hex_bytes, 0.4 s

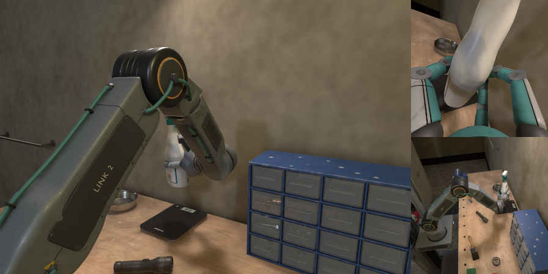R -79 275 897, -44 27 85, 89 2 46, 39, tips 0 -56 146, 13 9 140, 2 9 145. Camera 1411, 0 20 98, 100 1 0

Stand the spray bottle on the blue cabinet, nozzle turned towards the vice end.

B39A275394BE80C900D578008008007FF80580E7FD7FF80E
